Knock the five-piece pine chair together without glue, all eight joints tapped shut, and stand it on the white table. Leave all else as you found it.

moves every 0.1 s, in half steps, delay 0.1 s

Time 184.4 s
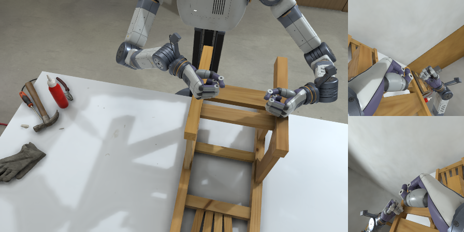C556 R541655386599503490490501401000t534565602i521542564m505540564r490537558l478537554e455711466 L570673385406502533533499594000t534435602i520458564m505460564r490462558l478462554e653707462

hold
hold
hold
hold
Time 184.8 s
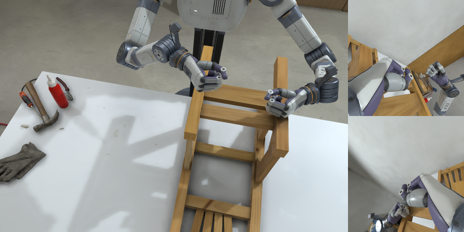C556 R542652386599503490490502401000t534565602i521542564m505540564r490537558l478537554e457707462 L570673385406502533533499594000t534435602i520458564m505460564r490462558l478462554e653707462

L500478498
L500454498
L498440498
L498442498
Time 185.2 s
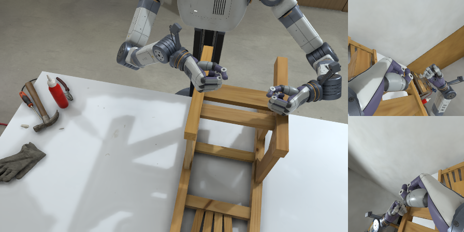C556 R542652386599502490490502401000t534565602i521542564m505540564r490537558l478537554e457707462 L571667384406502533533498595000t534435602i520458564m505460564r490462558l478462554e654705460

L498450498
L500462498
L500480500
L500492500
